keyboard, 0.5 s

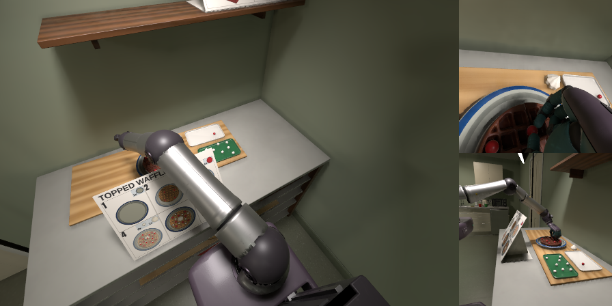R -381 755 638, 1 100 0, 32 0 95, 3, tips 18 33 106, 18 58 108, 7 44 66, -10 42 59, -22 41 53. Base. Camera 807, 0 76 65, 100 0 0

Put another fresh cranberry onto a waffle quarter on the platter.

> a1 f7 x2
